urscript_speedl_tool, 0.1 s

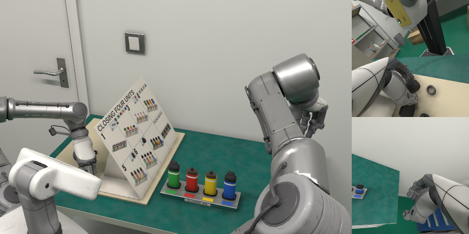R 306 548 843, 0 100 0, 68 0 74, 39, tips 14 23 134, 25 78 135, 6 78 135, -11 43 72. L -327 932 1161, 0 100 0, -47 0 88, 42, tips 14 -22 134, 26 -80 135, 7 -80 135, -11 -43 71. Base. Camera 959, 0 50 86, 100 0 0

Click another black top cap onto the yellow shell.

speedl(in_tool([0.000, 0.000, 0.000, 0.00, 0.00, 0.00]), a=5) # right
rq_move(159) # right
set_thumb([0.000, 0.000, 0.000]) # right
set_index([0.000, 0.000, 0.000]) # right
set_middle([0.000, 0.000, 0.000]) # right
set_ring([0.000, 0.000, 0.000]) # right
speedl(in_tool([-0.007, 0.000, 0.015, 0.00, 0.00, 0.00]), a=5) # left
rq_move(162) # left
set_thumb([0.003, -0.029, 0.000]) # left
set_index([0.000, 0.040, 0.007]) # left
set_middle([0.000, 0.030, 0.000]) # left
set_ring([0.000, 0.000, 0.000]) # left
set_base([0.000, 0.000, 0.00])
